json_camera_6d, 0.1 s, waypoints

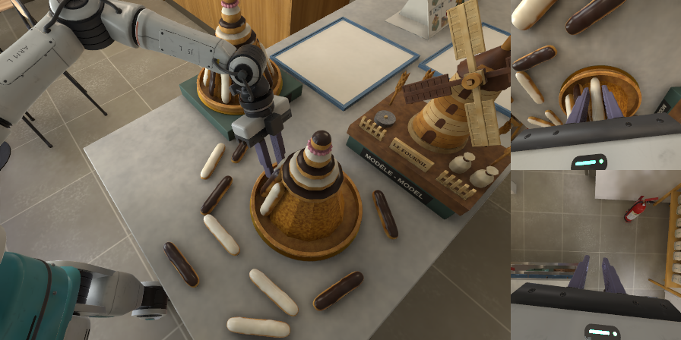R 23 460 56, 19 69 70, -84 48 -26, 32. L 51 -3 644, 25 73 63, 71 -58 39, 31. Base. Camera 608, -5 -53 -84
{"right": {"position": [0.023, 0.460, 0.056], "rotation": [0.514, 0.535, -0.670, -0.837, 0.483, -0.257], "gripper": 0.032}, "left": {"position": [0.051, -0.003, 0.644], "rotation": [-0.657, -0.351, 0.667, 0.710, -0.585, 0.392], "gripper": 0.031}, "base": [0.000, 0.000, 0.000]}

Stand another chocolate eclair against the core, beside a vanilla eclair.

{"right": {"position": [0.023, 0.460, 0.055], "rotation": [0.514, 0.535, -0.670, -0.837, 0.483, -0.257], "gripper": 0.032}, "left": {"position": [0.051, -0.003, 0.644], "rotation": [-0.660, -0.354, 0.662, 0.712, -0.575, 0.402], "gripper": 0.031}, "base": [0.000, 0.000, 0.000]}
